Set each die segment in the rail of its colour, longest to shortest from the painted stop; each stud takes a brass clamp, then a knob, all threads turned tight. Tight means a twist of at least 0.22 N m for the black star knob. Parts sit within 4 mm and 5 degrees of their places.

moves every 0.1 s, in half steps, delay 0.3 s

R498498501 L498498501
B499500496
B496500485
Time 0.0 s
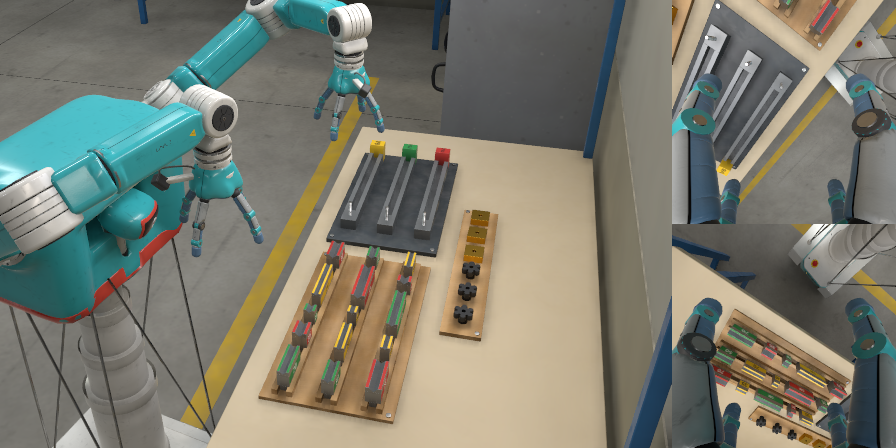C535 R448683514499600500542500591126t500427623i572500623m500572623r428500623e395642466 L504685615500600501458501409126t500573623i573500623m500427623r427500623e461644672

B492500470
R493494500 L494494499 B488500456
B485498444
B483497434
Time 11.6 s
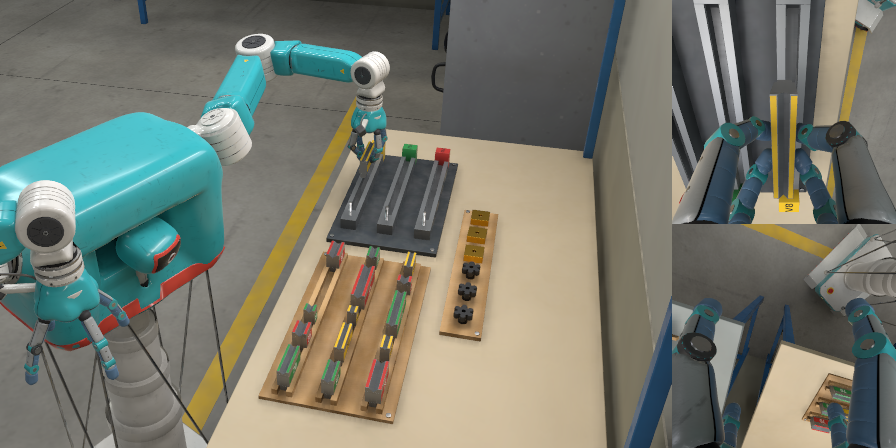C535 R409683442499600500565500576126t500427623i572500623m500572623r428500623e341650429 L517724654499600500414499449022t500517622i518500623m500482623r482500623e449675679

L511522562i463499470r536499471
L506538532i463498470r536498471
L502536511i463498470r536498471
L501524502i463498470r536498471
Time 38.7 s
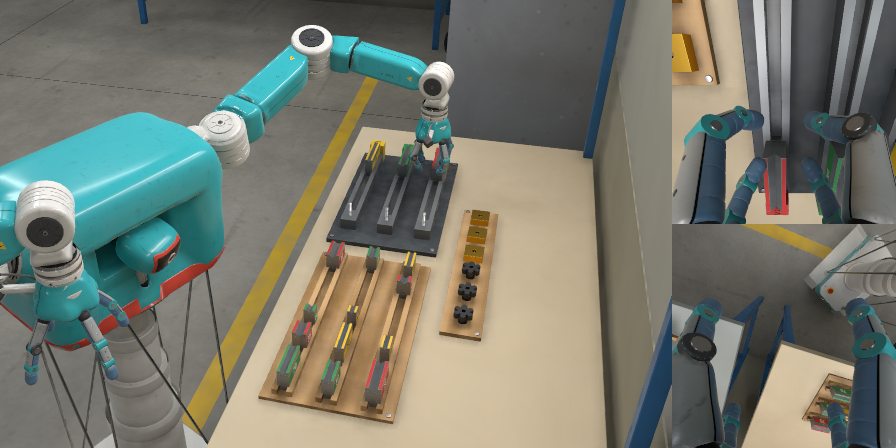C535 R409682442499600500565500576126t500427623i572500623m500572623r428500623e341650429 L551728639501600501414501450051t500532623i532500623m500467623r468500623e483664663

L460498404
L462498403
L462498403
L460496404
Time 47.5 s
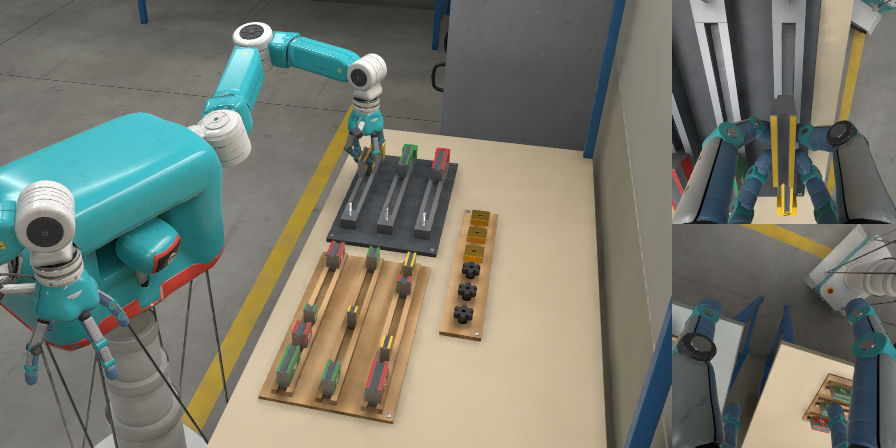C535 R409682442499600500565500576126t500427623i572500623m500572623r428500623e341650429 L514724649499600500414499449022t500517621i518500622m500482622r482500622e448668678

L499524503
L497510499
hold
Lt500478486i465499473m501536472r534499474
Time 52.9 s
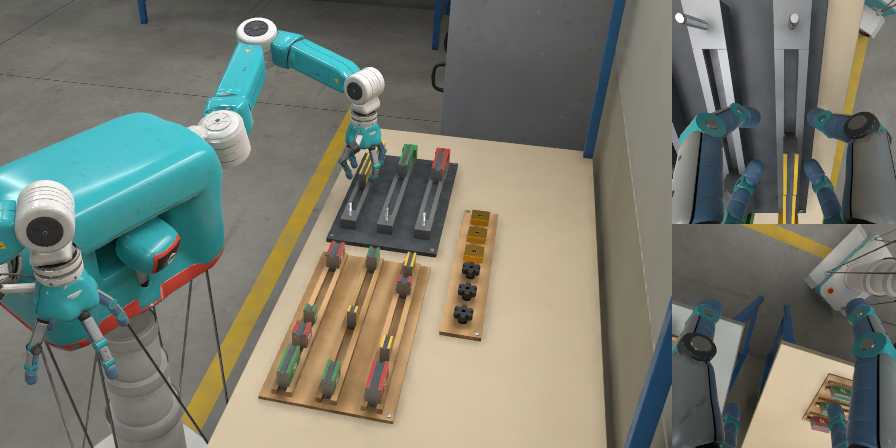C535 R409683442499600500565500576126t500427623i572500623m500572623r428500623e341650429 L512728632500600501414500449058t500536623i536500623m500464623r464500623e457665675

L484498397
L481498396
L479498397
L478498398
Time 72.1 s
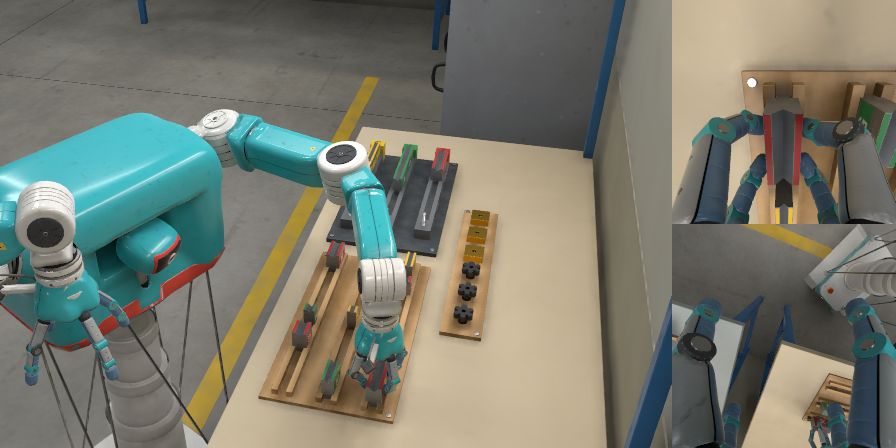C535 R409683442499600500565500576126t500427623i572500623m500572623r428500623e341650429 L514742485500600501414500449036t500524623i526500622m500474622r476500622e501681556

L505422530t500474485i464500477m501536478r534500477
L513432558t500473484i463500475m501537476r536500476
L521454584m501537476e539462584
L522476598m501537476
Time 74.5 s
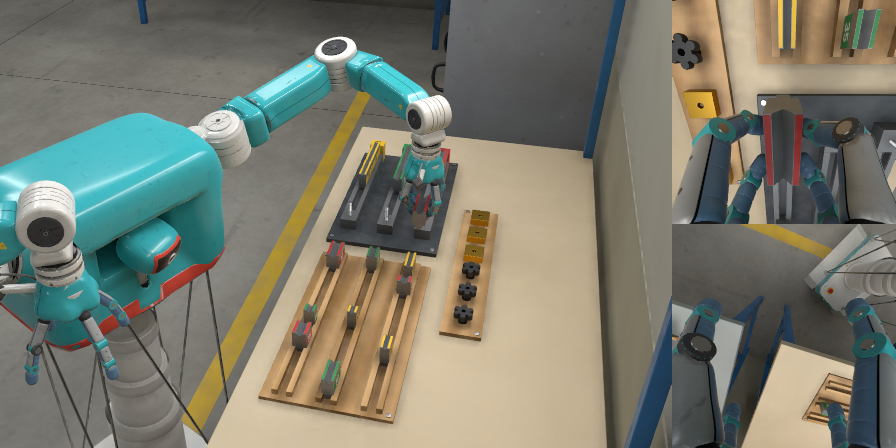C535 R409682442499600500565500576126t500427623i572500623m500572623r428500623e341650429 L544723597499600500414499449036t500523622i526500622m500474622r476500622e495666652

L524494604m502537476
L524494604m502537476
L525496598m502537476
L522504590m502537476
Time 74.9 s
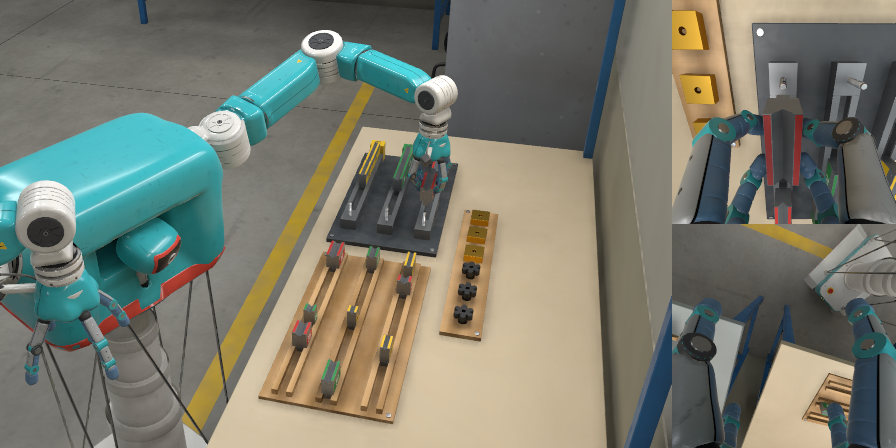C535 R409682442499600500565500576126t500427623i572500623m500572623r428500623e341650429 L550723620499600500414499449036t500523622i526500622m500474622r476500622e488665659

L514522562i462500475m502537476
L507538533m502537476
L503536512m502537476
L499524503m502537476r536500475
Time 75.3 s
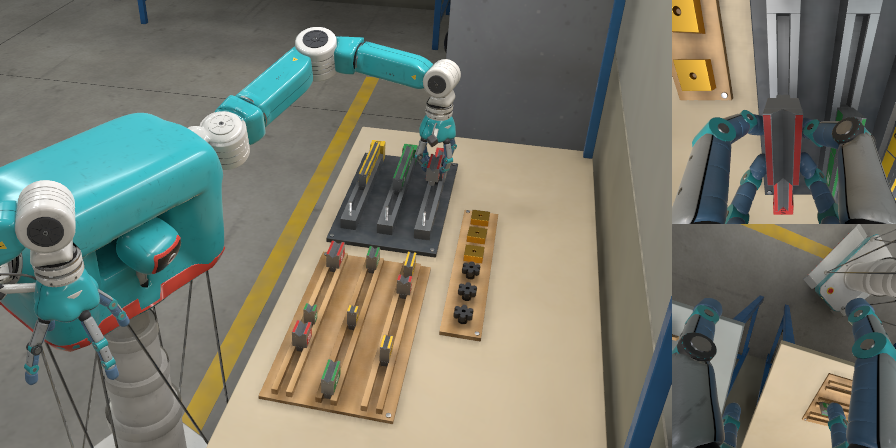C535 R409682442499600500565500576126t500427623i572500623m500572623r428500623e341650429 L555725641499600500414499449036t500523622i526500622m500474622r476500622e486665661

L497508499m502537476
L497498499m502537475
Lm502537475
Lm502537475
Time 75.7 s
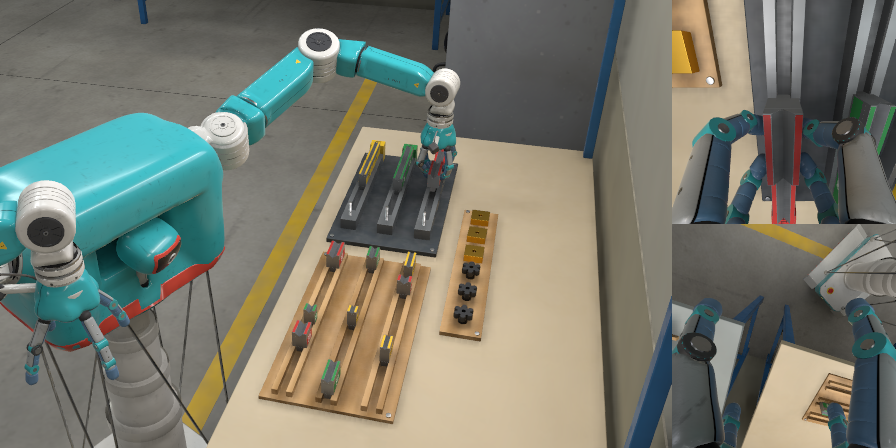C535 R409682442499600500565500576126t500427623i572500623m500572623r428500623e341650429 L556733643499600501414499449036t500523622i526500622m500474622r476500622e487666660

Lm502537476
Lm502537476
Lm502537475
L497494499t500474485m502537475
Lm502537475
Lm502537476
Lm502537476
Lm502537476
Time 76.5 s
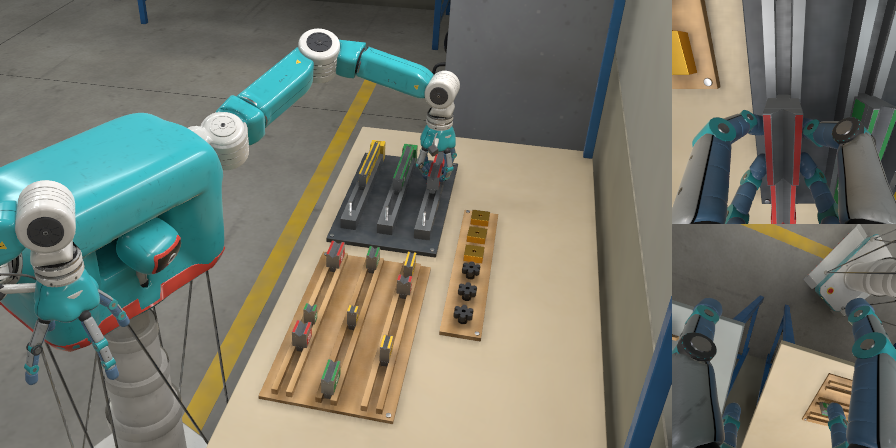C535 R409682442499600500565500576126t500427623i572500623m500572623r428500623e341650429 L555733643499600501414499449036t500523622i526500622m500474622r476500622e487666660

L498496501m502537476
L499500503499500498500m503537476
L499502506m503537476
L499502506m503537476
L499504503m503537476
L499504498m503537476
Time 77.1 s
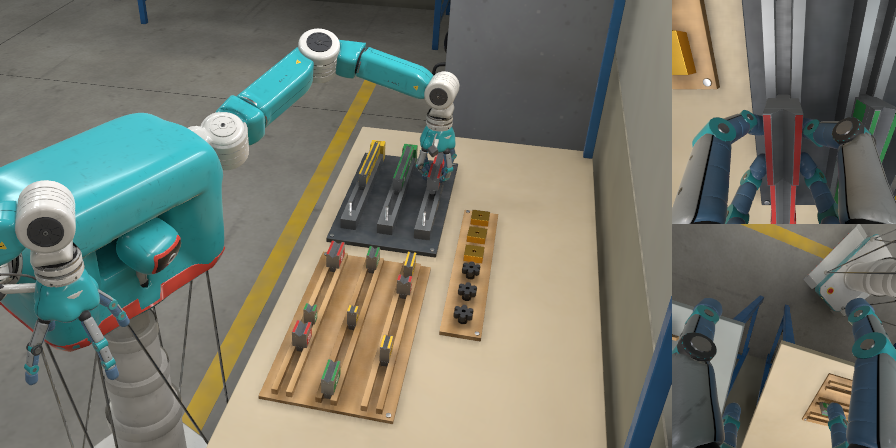C535 R409682442499600500565500576126t500427623i572500623m500572623r428500623e341650429 L556734644499600500414500449036t500523622i526500622m500474622r476500622e487666661

L497504499m503537476
L498504501m503537476
L499502503m503537476
L500500504m503537476
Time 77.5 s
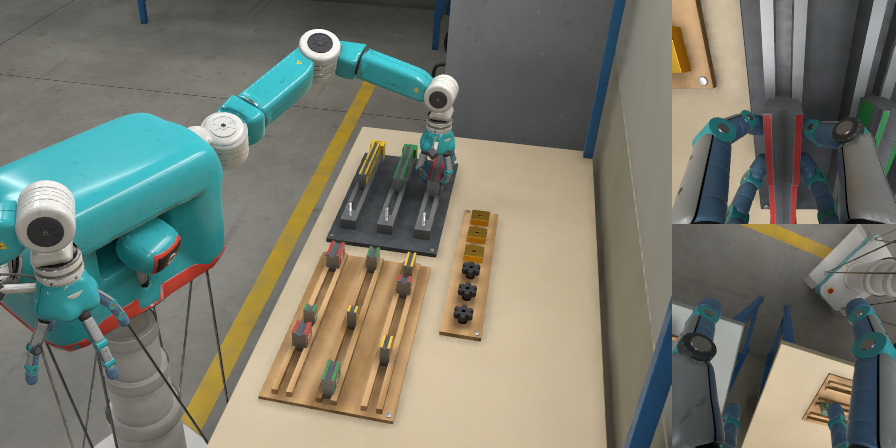C535 R409682442499600500565500576126t500427623i572500623m500572623r428500623e341650429 L556737644499600500414500449036t500523622i526500622m500474622r476500622e487666660

L499496506m503537476
Lm503537476
Lt501474486m503537475
Lm503537476
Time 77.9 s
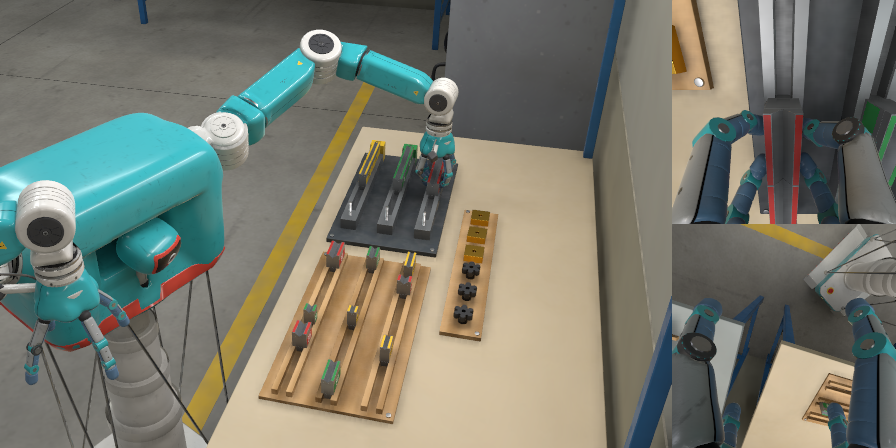C535 R409682442499600500565500576126t500427623i572500623m500572623r428500623e341650429 L556738644500600500414500449036t500523622i526500622m500474622r476500622e487666660

Lm503537476
L498498504t500485493i476500489m502523489r522500489
Lt500499499i497500499m500502499r502500499
L499496503t500501500i501500500m500499500r499500500
Lt500502500i502500500m500498500r498500500
L499494503t500503500i503500500m500497500r497500500
L499492503t500505500i505500500m500495500r494500500
L498484501t500506500i505500500m500494500r494500500
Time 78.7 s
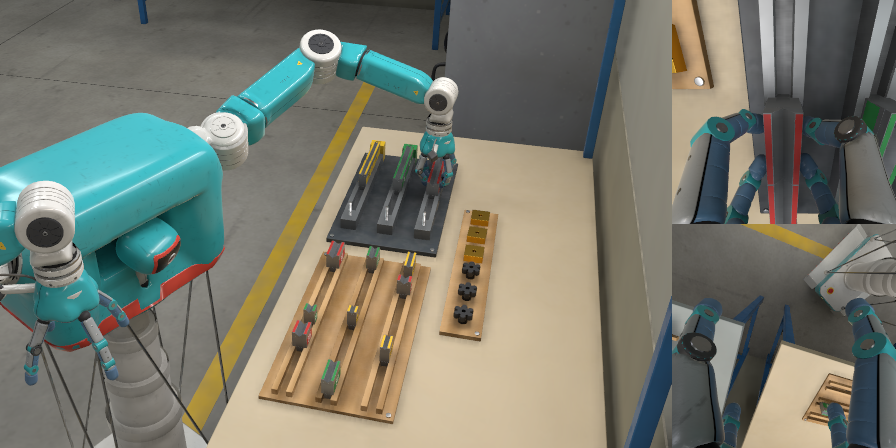C535 R409682442499600500565500576126t500427623i572500623m500572623r428500623e341650429 L556738644500600500414500449041t500526623i528500623m500472623r474500623e487666660

L498470501i503500500m500496500
L495460489t500502500i501500500m500499500
L490460466
L484470441
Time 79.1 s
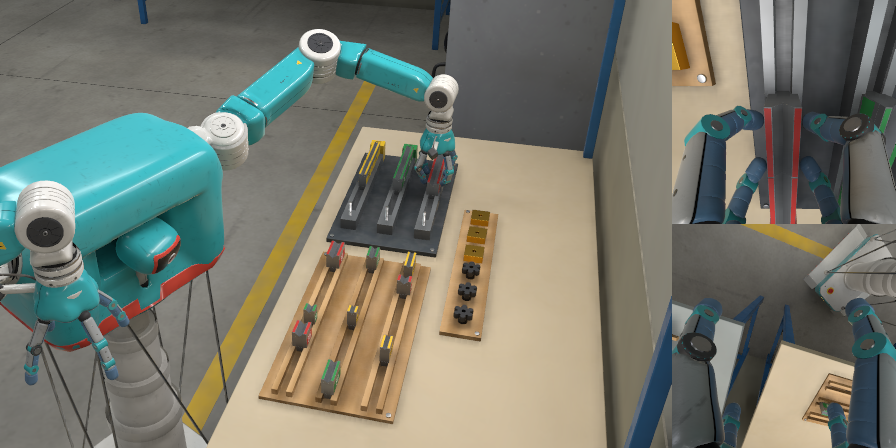C535 R409682442499600500565500576126t500427623i572500623m500572623r428500623e341650429 L556734645500600500414500449053t500532623i533500623m500466623r468500623e487666661

L478484421
L475492409
L473496406
L473498406
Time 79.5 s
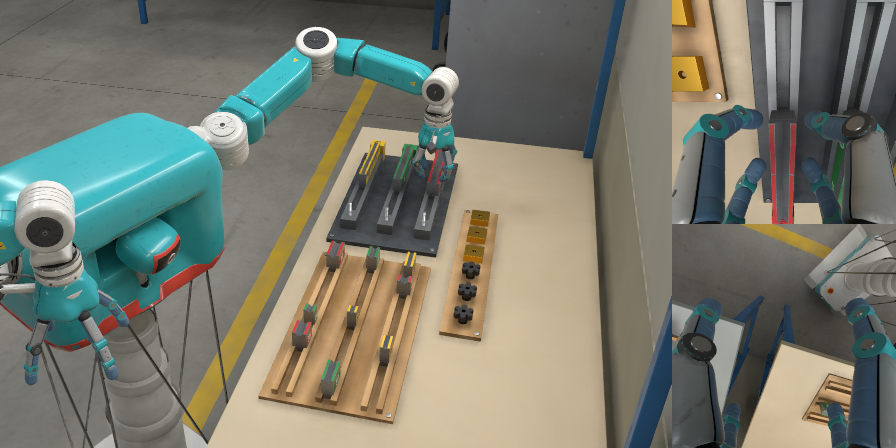C535 R409682442499600500565500576126t500427623i572500623m500572623r428500623e341650429 L553728633500600500414500449053t500533623i533500623m500467623r467500623e486665660

L473498406
L473496406
L475496405e534500464
L475498405
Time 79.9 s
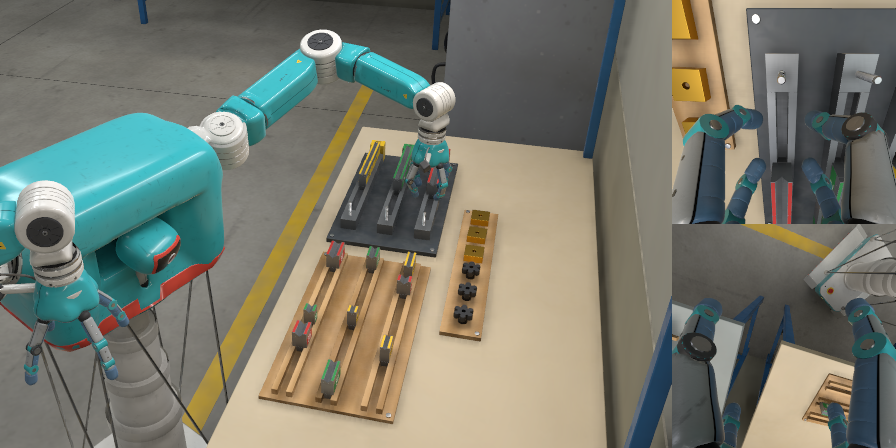C535 R409682442499600500565500576126t500427623i572500623m500572623r428500623e341650429 L547728612500600500414500449053t500533623i533500623m500467623r467500623e491666657

L473496406
L471500407498498501500
L473500406
L476506414
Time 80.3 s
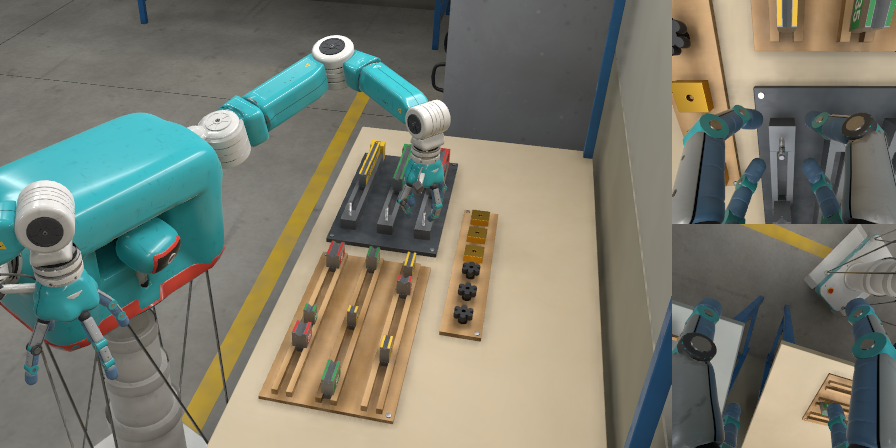C535 R409683442499600500565500576126t500427623i572500623m500572623r428500623e341650429 L541728590500600501414500449053t500533623i533500623m500467623r467500623e499666648

L480512427
L484518449500500500500
L491524470
L496522486e507504486
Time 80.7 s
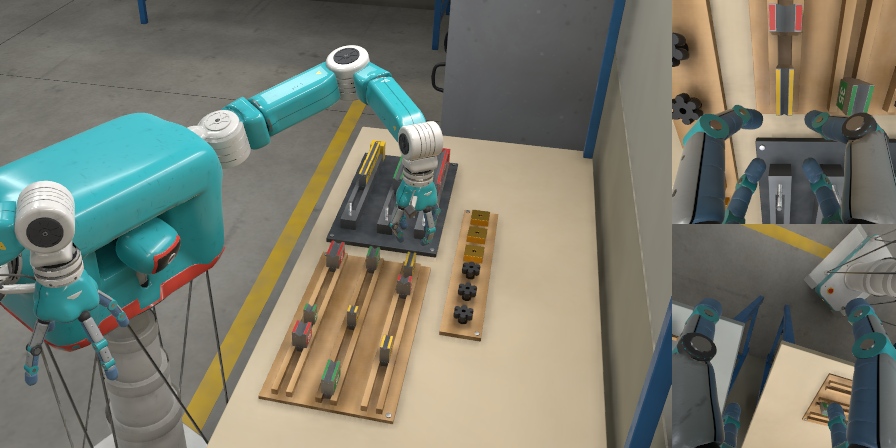C535 R409683442499600500565500576126t500427623i572500623m500572623r428500623e341650429 L536730571500600500414500449053t500533623i533500623m500467623r467500623e506668637

Le501496494
L497498499
hold
hold
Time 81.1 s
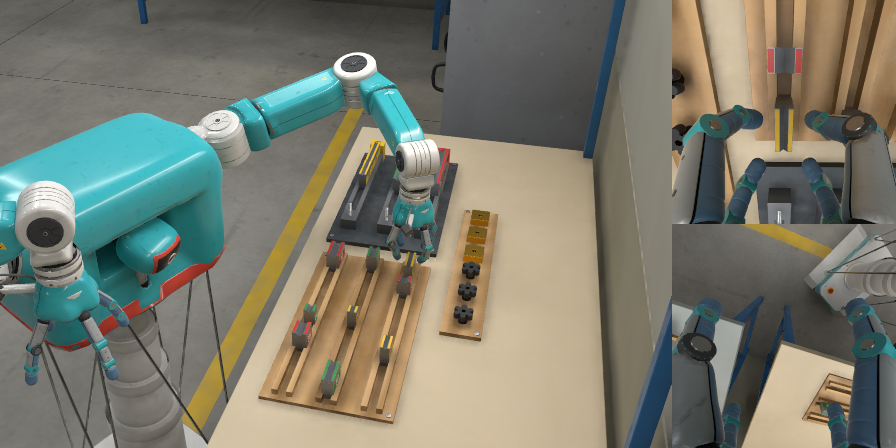C535 R409683442499600500565500576126t500427623i572500623m500572623r428500623e341650429 L535734567500600500414500448053t500533623i533500623m500467623r467500623e508669633

hold
hold
L499498503
hold
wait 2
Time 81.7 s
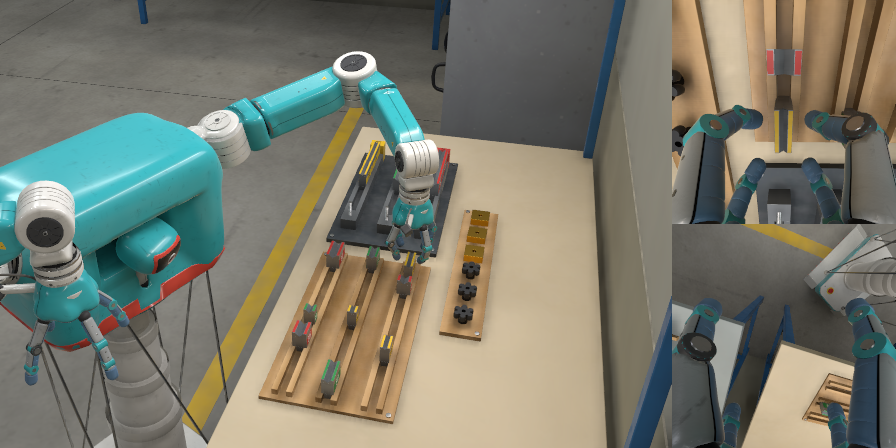C535 R409682442499600500565500576126t500427623i572500623m500572623r428500623e341650429 L535734567500600500414500449053t500533623i533500623m500467623r467500623e508669633

L500510500t500496500i495500500m500504500r504500500
L500522500500502500500
L498526501t500496500i495500500m500504500r504500500
L498524501t500496500i495500500m500504500r504500500
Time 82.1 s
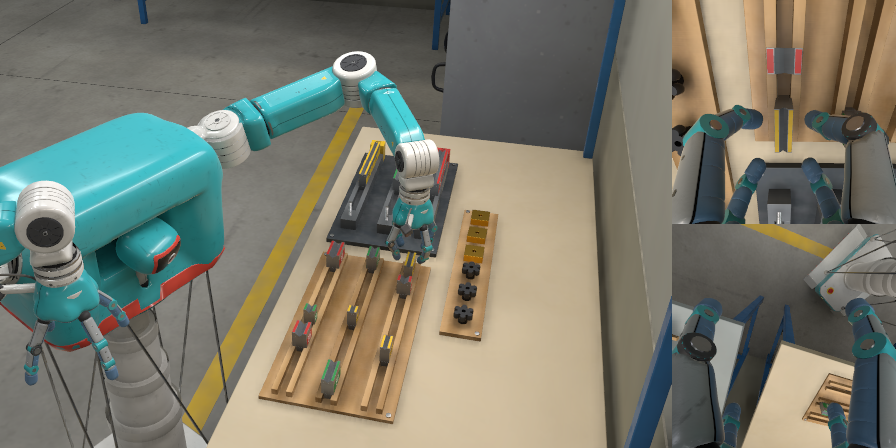C535 R409682442499600500565500576126t500427623i572500623m500572623r428500623e341650429 L535735567500600500414500449051t500532623i532500623m500467623r467500623e508669633

L498520501t500496500i495500500m500504500r504500500
L500514500t500496500i495500500m500504500r504500500
Lt500496500i495500500m500504500r504500500
Lt500496500i495500500m500504500r504500500
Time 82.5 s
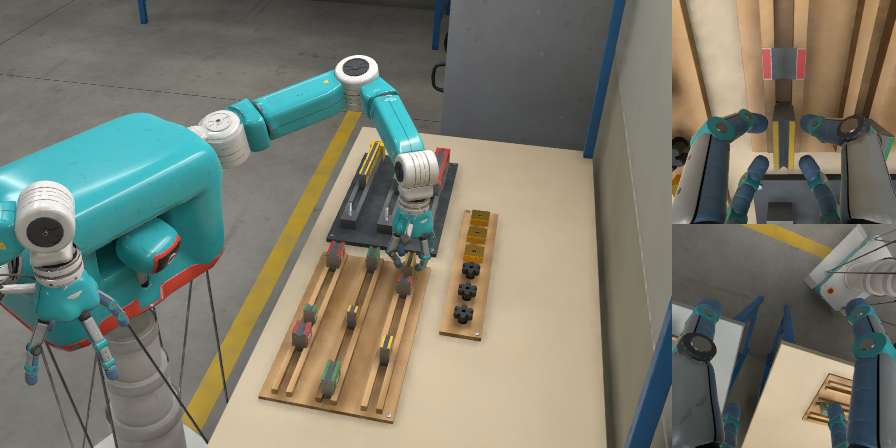C535 R409682442499600500565500576126t500427623i572500623m500572623r428500623e341650429 L535741567500600500414500449041t500527623i526500623m500472623r472500623e509671633

Lt500496500i495500500m500504500r504500500
L498498501t500496500i495500500m500504500r504500500
Lt500498500i495500500m500504500r504500500
Lt500501500i500500499m500504500r504500500
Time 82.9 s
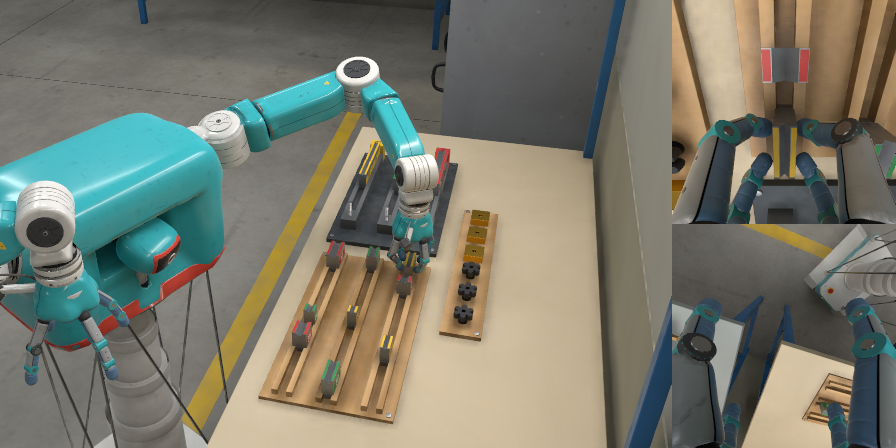C535 R409682442499600500565500576126t500427623i572500623m500572623r428500623e341650429 L535742567500600500414500449032t500522623i521500623m500477623r477500623e509671633

Li500500499m500504500r499500500
Lt500495498i491500497m500506498r507500498
Lt500483493i476500488m500521489r522500489
Lt500475486i465500477m500532478r533500478
Lt500476486i466500476m500531478r532500477
L498496501m500531478r532500477
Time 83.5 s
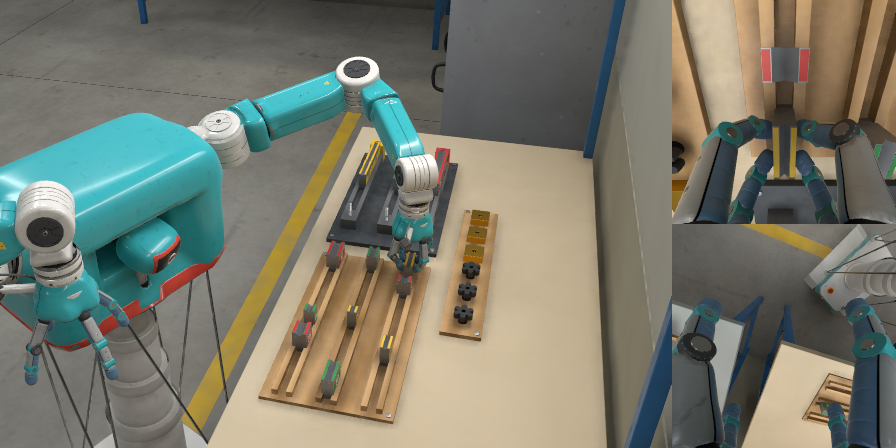C535 R409683442499600500565500576126t500427623i572500623m500572623r428500623e341650429 L535742567500600500414500449025t500520623i518500623m500482622r481500623e509671633

L498494501t500477485i466500474m500532476r533500476
L498482501i465500474
L498468501t500476485i464500473r534500475
L498450501t500475484i463500471m500534474r535500473
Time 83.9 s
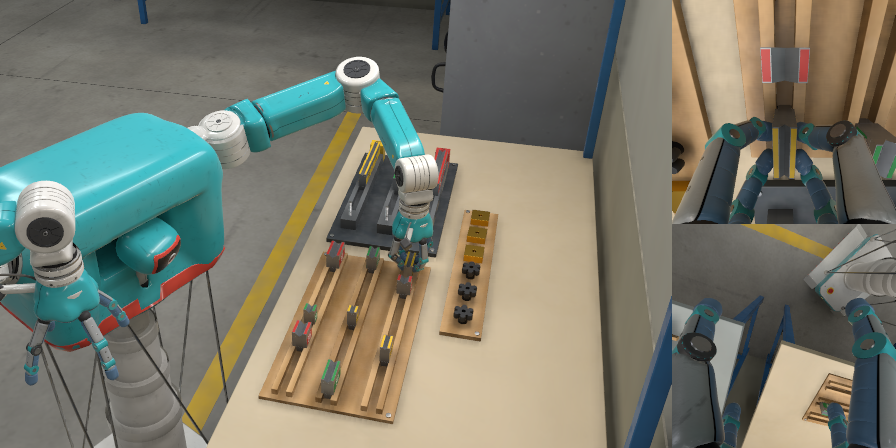C535 R409682442499600500565500576126t500427623i572500623m500572623r428500623e341650429 L535742567500600500414500449022t500518622i517500623m500482622r482500622e509671633

L498434504
L492428524
L482432550
L474454574
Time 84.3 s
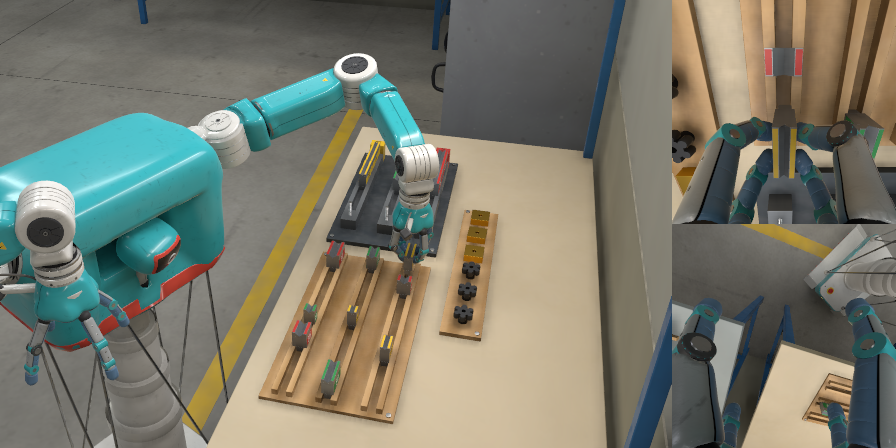C535 R409682442499600500565500576126t500427623i572500623m500572623r428500623e341650429 L535733567500600500414500449022t500518622i517500623m500482622r482500622e508669634

L468478592
L465492598501500502500
L465496598
L467496597
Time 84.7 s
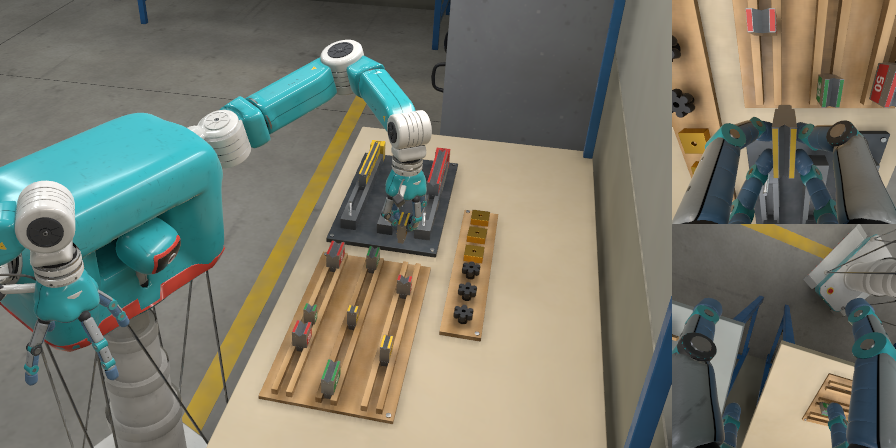C535 R409682442499600500565500576126t500427623i572500623m500572623r428500623e341650429 L530724582500600500414500449022t500518622i517500623m500482622r482500622e499665648

L467496597
L465496598e416502558
L465496598e413506553
L467494597i463499470r535499473e411508547
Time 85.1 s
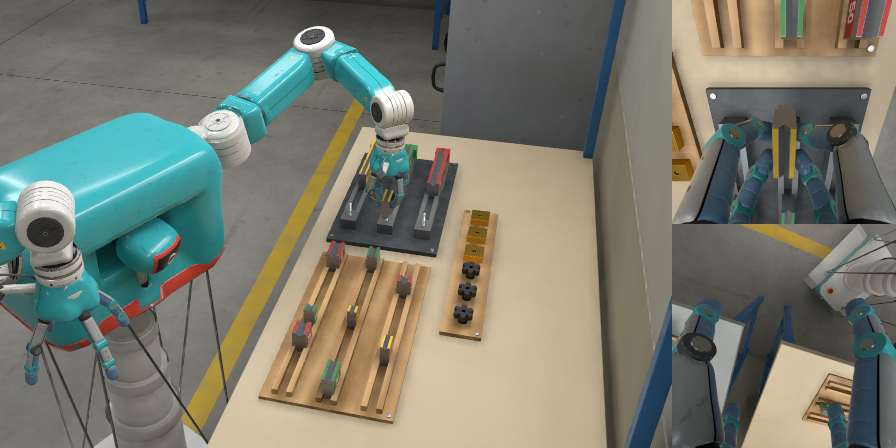C535 R409682442499600500565500576126t500427623i572500623m500572623r428500623e341650429 L523723604499600500414499449022t500518622i517500623m500482622r482500622e482664663

L467496597
L467502593
L468508584i463499470r535499473
L480524558i463499470r535499473
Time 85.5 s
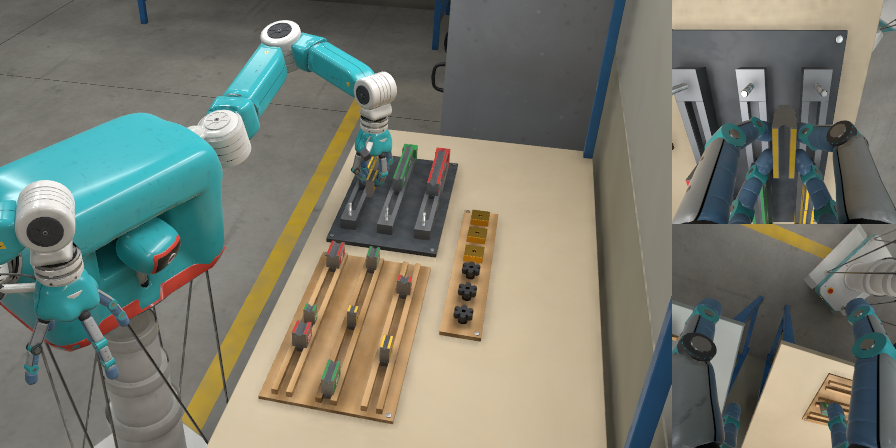C535 R409682442499600500565500576126t500427623i572500623m500572623r428500623e341650429 L515723626499600500414499449022t500518622i517500623m500482622r482500622e462665674

L491540530i463499470r535499473
L496538509i463499470r535498473
L498524501i463498470r535498473
L498510501i463498470r535498473
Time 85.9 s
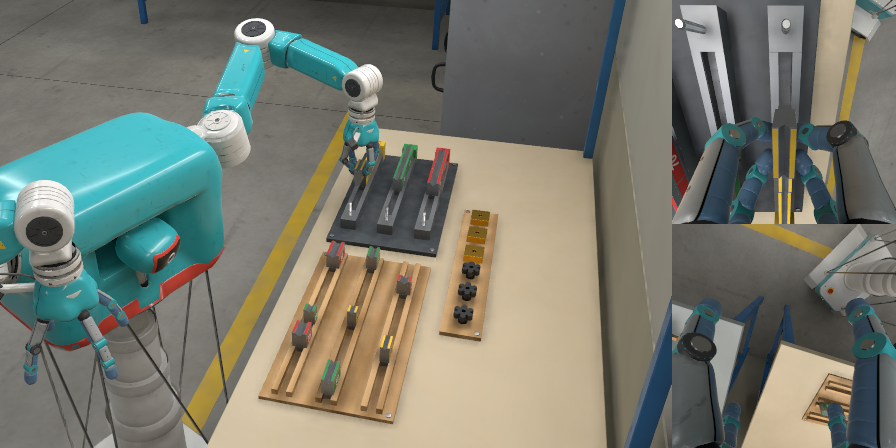C535 R409682442499600500565500576126t500427623i572500623m500572623r428500623e341650429 L511729639499600500414499449022t500518622i517500623m500482622r482500622e451665677

Li463498470r535498473
Li463498470r535498473
Li463498470r535498473
Li463498470r535498473
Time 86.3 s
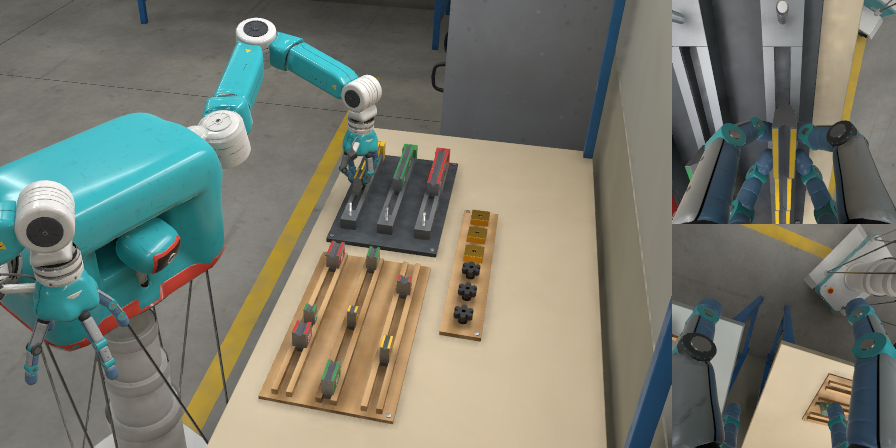C535 R409682442499600500565500576126t500427623i572500623m500572623r428500623e341650429 L510733639499600500414499449022t500518622i517500623m500482622r482500622e451665677

Li463498470r535498473
L500498500499500498500t500476484i463498470r535498473
L501502502500498496500i463498470r535498473e495508503
L502504503500498496500i463498470r535498473
L502506503i463498470r535498473
L499506503i463498470r535498473
L498508501i463498470r535498473
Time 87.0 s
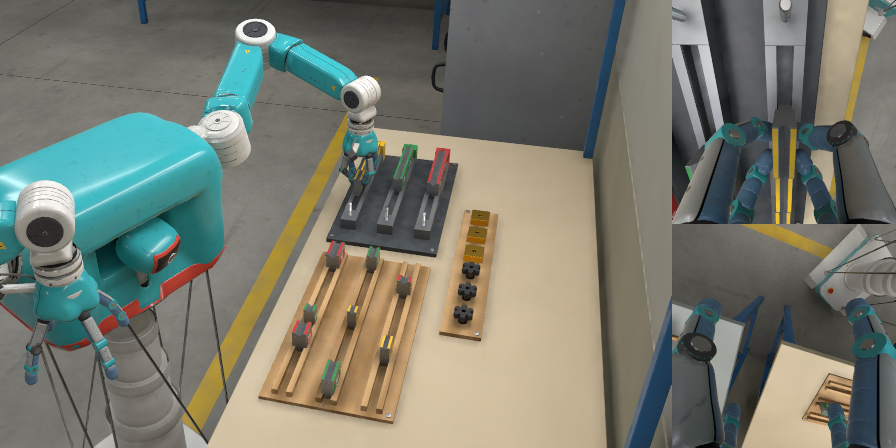C535 R409682442499600500565500576126t500427623i572500623m500572623r428500623e341650429 L511735639501600500414501449022t500518622i517500623m500482622r482500622e450666677

L498508501i463498470r535497473
L500506500i463498470r535497473
L501502502i463497470r535497473
L500500504i463497470m499534474r535497473
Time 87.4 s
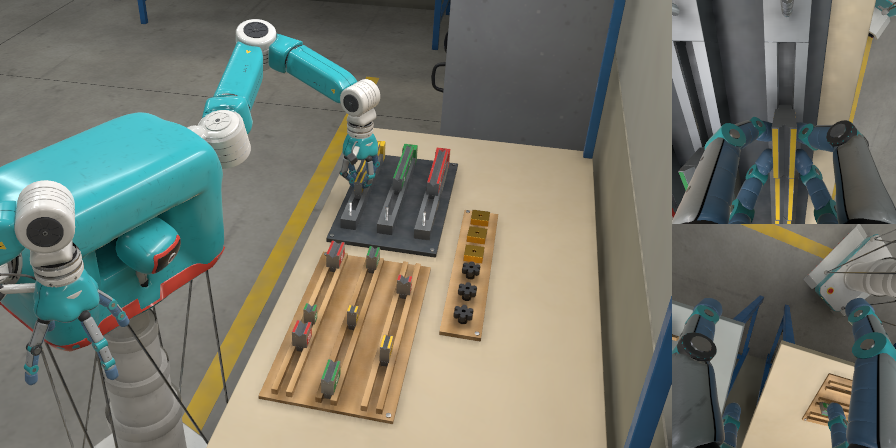C535 R409682442499600500565500576126t500427623i572500623m500572623r428500623e341650429 L511737640501600500414501449022t500518622i517500623m500482622r482500622e451666677

L500500504i463497469m499534474r535497473
Lt500476485i463497470m499534474r535497473
Li463497469m499534474r535497473
Li463497469m499534474r535497473
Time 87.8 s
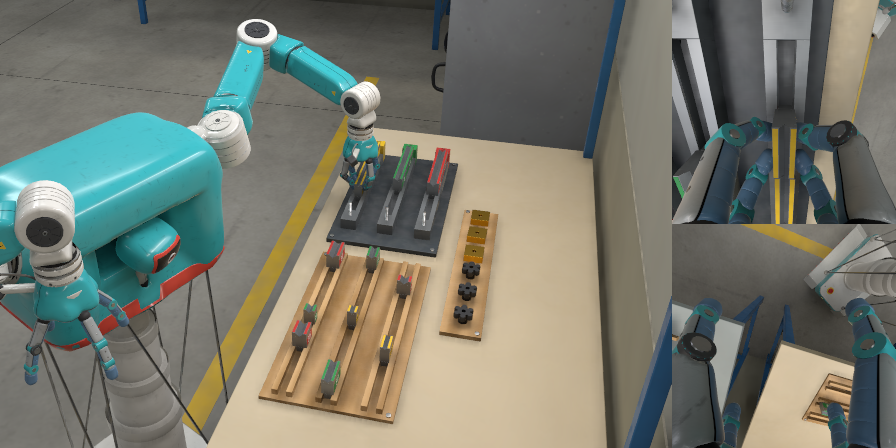C535 R409682442499600500565500576126t500427623i572500623m500572623r428500623e341650429 L511738640501600500414501449022t500518622i517500623m500482622r482500622e451666677

Li463497469m499534474r535497473
L499498503t500487493i478498487m500520489r520498489
Lt500500499i499500500m500501500r501500500
L499496503t500501500i501500500m500499500r499500500
L499494503t500502500i503500500m500497500r497500500
L499494503t500503500i503500500m500497500r497500500
L500492500t500508500i509500500m500492500r492500500
L500482500t500516500i518500499m500483500r484500500
L500468500t500512500i514500499m500486500r487500500
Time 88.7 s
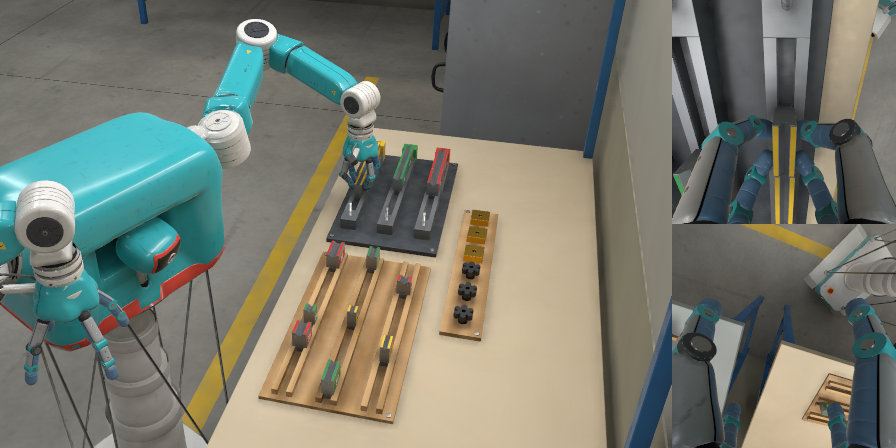C535 R409682442499600500565500576126t500427623i572500623m500572623r428500623e341650429 L511738640501600500414501449030t500522623i521500623m500479623r478500623e451666677

L496460486t500507500i509500500m500491500r492500500
L494460461
L493470433e532502494
L491486411e551504491
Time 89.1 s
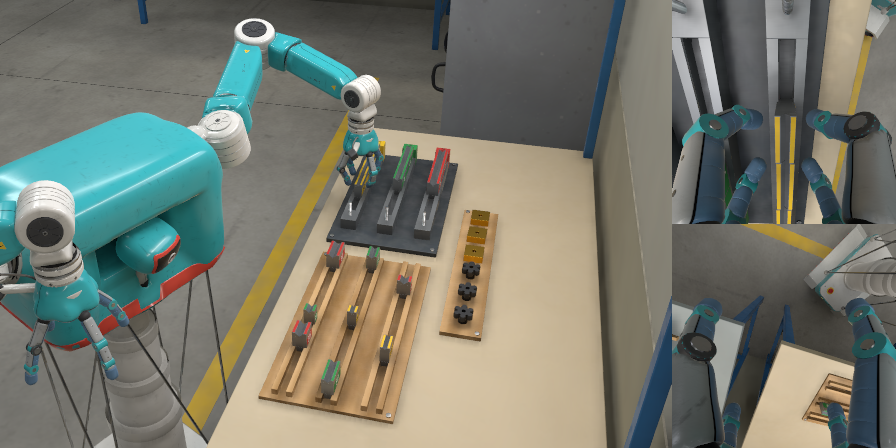C535 R409682442499600500565500576126t500427623i572500623m500572623r428500623e341650429 L511732639501600500414501448057t500535623i535500623m500465623r465500623e450665677

L487494399
L488498396
L489498398
L489498398
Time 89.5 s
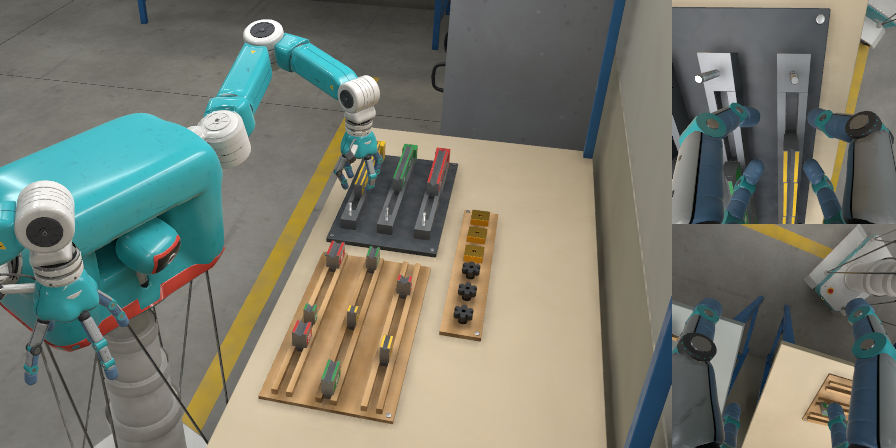C535 R409682442499600500565500576126t500427623i572500623m500572623r428500623e341650429 L509728621501600500414501449058t500536623i536500623m500464623r465500623e460665675

L486498397
L486498397
L486498397
L489498398
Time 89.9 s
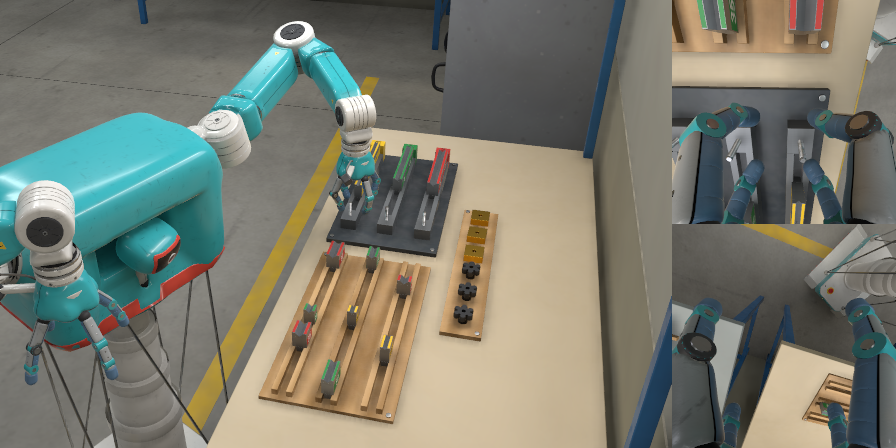C535 R409682442499600500565500576126t500427623i572500623m500572623r428500623e341650429 L507728598501600500414501449058t500536623i536500623m500464623r465500623e480664665

L489498398
L487498399e567496405
L487496399e558496398
L487496399500502500500e550500392
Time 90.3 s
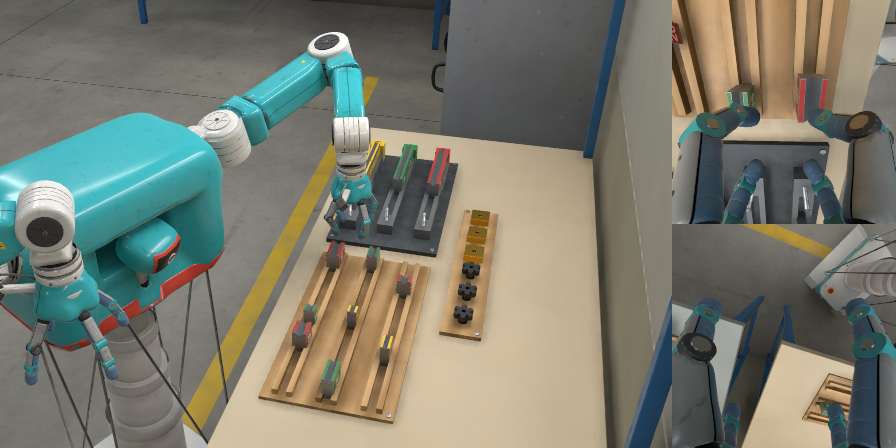C535 R409682442499600500565500576126t500427623i572500623m500572623r428500623e341650429 L504728575501600500414501449058t500536623i536500623m500464623r465500623e499665647

R498498501 L487498399
L489498398498500501500
L486498397
L487496399
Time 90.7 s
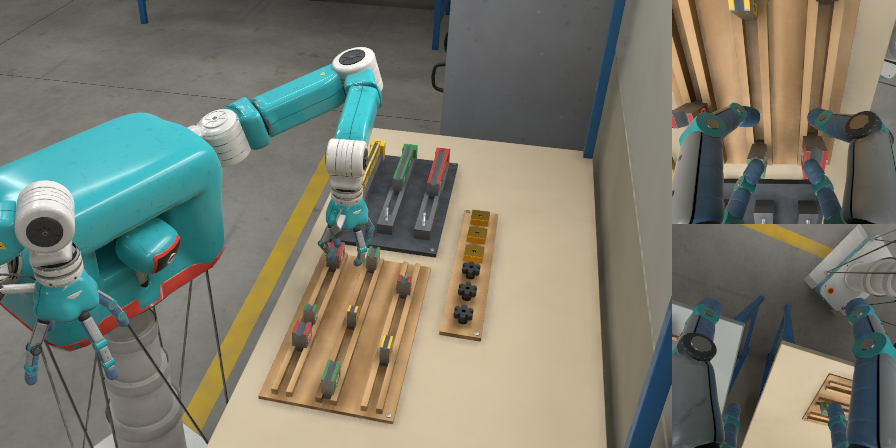C535 R409683442499600500565501576126t500427623i572500623m500572623r428500623e341650429 L502728552501600501414501449058t500536623i536500623m500464623r465500623e510664623

L487496399
L487498399e495502396
L487498399500500500500
L486496397
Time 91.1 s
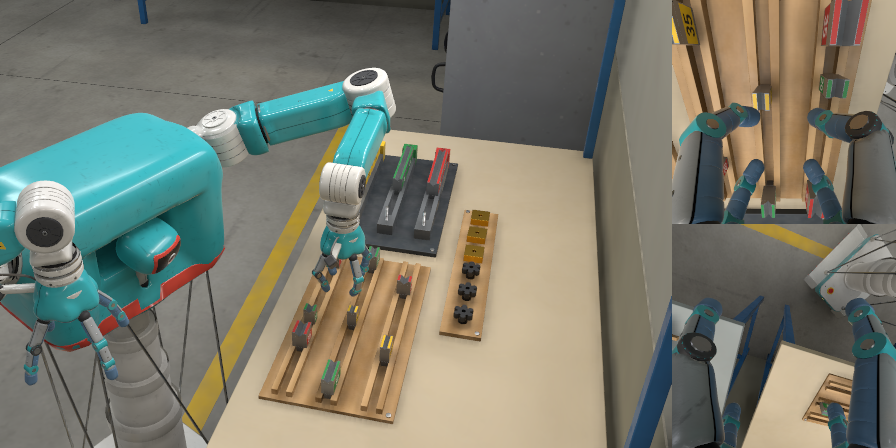C535 R409682442499600500565500576126t500427623i572500623m500572623r428500623e341650429 L499728529501600500414501449058t500536623i536500623m500464623r465500623e514666600

L486498400
L486500400
L488506408
L489514424
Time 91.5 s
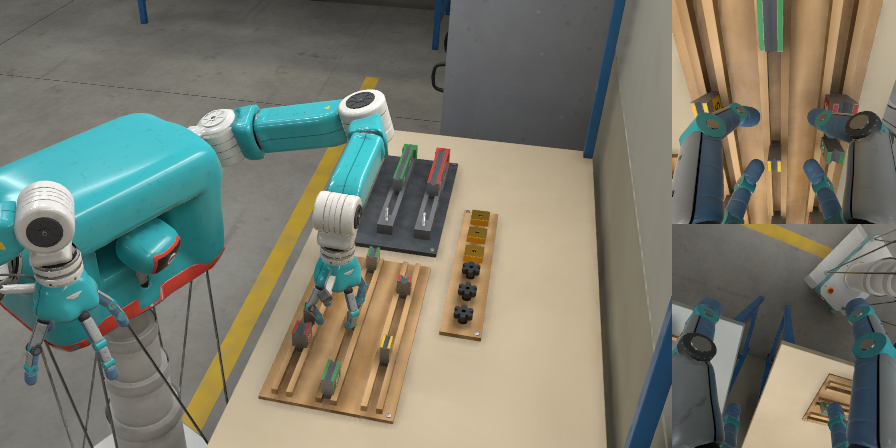C535 R409683442499600500565500576126t500427623i572500623m500572623r428500623e341650429 L496729506500600501414501449058t500536623i536500623m500464623r465500623e510668577

L493520448
L495524470498500501500
L499520487
hold
